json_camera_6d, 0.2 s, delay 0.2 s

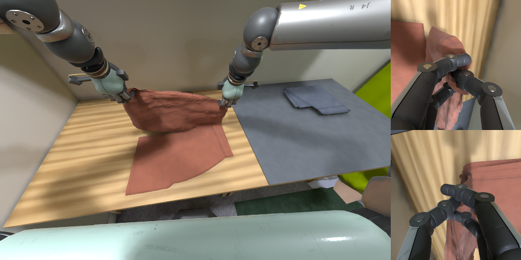R 130 -127 580, -5 31 95, 11 95 -30, 0, tips 0 -2 143, 23 -11 141, 0 14 149, -23 -5 142. L -257 -129 480, -6 18 98, -11 -98 18, 0, tips 0 1 142, 23 11 141, 0 -13 150, -23 9 142. Base. Head -3 52. Camera 574, 0 -61 -79
{"right": {"position": [0.130, -0.127, 0.580], "rotation": [0.993, -0.087, 0.078, 0.106, 0.947, -0.302], "gripper": 0.000, "thumb": [0.000, -0.002, 0.143], "index": [0.023, -0.011, 0.141], "middle": [0.000, 0.014, 0.149], "ring": [-0.023, -0.005, 0.142]}, "left": {"position": [-0.257, -0.129, 0.480], "rotation": [-0.992, 0.096, -0.081, -0.109, -0.978, 0.177], "gripper": 0.000, "thumb": [0.000, 0.001, 0.142], "index": [0.023, 0.011, 0.141], "middle": [0.000, -0.013, 0.150], "ring": [-0.023, 0.009, 0.142]}, "base": [0.000, 0.000, 0.000], "head": [-0.051, 0.908]}

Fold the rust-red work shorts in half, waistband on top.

{"right": {"position": [0.129, -0.133, 0.577], "rotation": [0.993, -0.087, 0.077, 0.106, 0.947, -0.302], "gripper": 0.000, "thumb": [0.000, 0.016, 0.132], "index": [0.023, -0.012, 0.140], "middle": [0.000, -0.008, 0.140], "ring": [-0.023, -0.006, 0.141]}, "left": {"position": [-0.257, -0.136, 0.477], "rotation": [-0.992, 0.098, -0.081, -0.111, -0.978, 0.176], "gripper": 0.000, "thumb": [0.000, -0.015, 0.133], "index": [0.023, 0.012, 0.140], "middle": [0.000, 0.010, 0.140], "ring": [-0.023, 0.012, 0.140]}, "base": [0.000, 0.000, 0.000], "head": [-0.051, 0.906]}
